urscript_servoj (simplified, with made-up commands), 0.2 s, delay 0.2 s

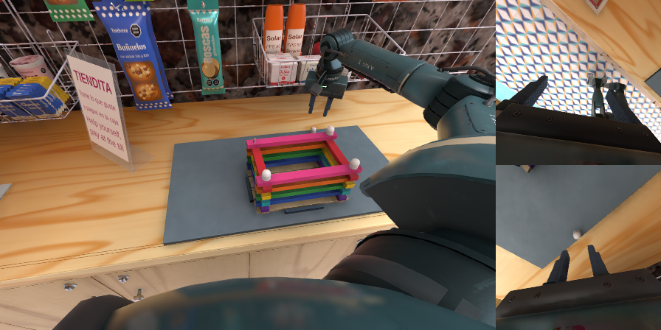R joints 71 72 -66 71 -105 87 -128, 481 -578 100, 10 -13 -99, 81 58 0, 36. L joints -18 127 28 86 125 -96 13, 421 419 337, 0 0 -100, 0 -100 0, 110. Torso joints 399. Base. Head -34 46. Camera 97 -45 475, 58 -39 -71, -56 -83 0
right: servoj([1.2309, 1.2503, -1.1482, 1.2348, -1.8338, 1.5212, -2.2311])
right: rq_move(173)
left: servoj([-0.3172, 2.2174, 0.4821, 1.5059, 2.1772, -1.6827, 0.2304])
left: rq_move(0)
set_torso([0.399])
set_base([0.000, 0.000, 0.0000])
set_head([-0.5891, 0.7961])

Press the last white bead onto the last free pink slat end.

right: servoj([1.2128, 1.2565, -1.1526, 1.2466, -1.8371, 1.4909, -2.2217])
right: rq_move(180)
